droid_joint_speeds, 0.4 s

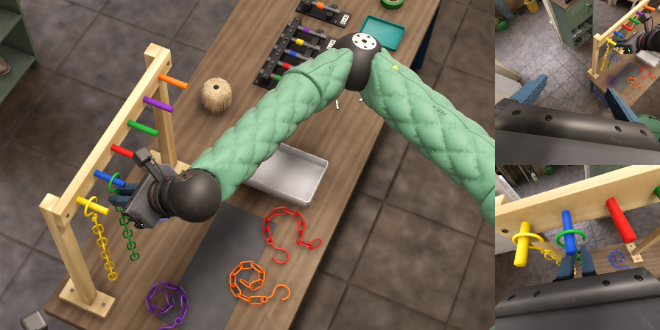R joints 87 37 -74 111 -139 91 74, 869 -98 368, 78 -10 -62, -13 -99 0, 13. L joints 88 49 -43 102 -92 89 -13, 796 268 621, 56 -47 -68, -81 -51 -31, 110. Torso joints 626. Camera 417 520 1665, 17 -50 -85, -95 -32 0

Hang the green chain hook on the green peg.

[0.01, 0.00, 0.01, 0.01, 0.02, 0.02, -0.01, 0.99, 0.00, 0.00, 0.00, 0.00, 0.00, 0.00, 0.00, 0.00, 0.000]
